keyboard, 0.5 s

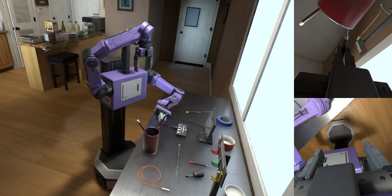R 1 339 1043, 0 100 0, -72 0 -70, 94. L 122 553 823, -9 -13 -99, 91 39 -13, 8. Base. Camera 735, 3 46 89, 100 -7 0

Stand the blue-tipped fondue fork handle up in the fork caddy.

L> z28
